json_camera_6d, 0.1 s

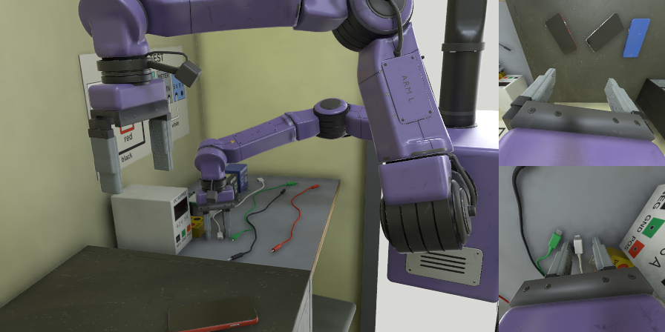R -85 178 1153, 5 96 26, -98 10 -19, 40. L -152 8 596, 4 96 29, -46 28 -84, 94. Base. Camera 512, -5 -96 -29
{"right": {"position": [-0.085, 0.178, 1.153], "rotation": [0.207, 0.243, -0.948, -0.977, 0.104, -0.187], "gripper": 0.040}, "left": {"position": [-0.152, 0.008, 0.596], "rotation": [0.888, 0.095, -0.450, -0.458, 0.276, -0.845], "gripper": 0.094}, "base": [0.000, 0.000, 0.000]}

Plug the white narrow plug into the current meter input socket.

{"right": {"position": [-0.084, 0.178, 1.154], "rotation": [0.206, 0.243, -0.948, -0.977, 0.105, -0.186], "gripper": 0.003}, "left": {"position": [-0.152, 0.008, 0.595], "rotation": [0.888, 0.095, -0.450, -0.458, 0.276, -0.845], "gripper": 0.094}, "base": [0.000, 0.000, 0.000]}
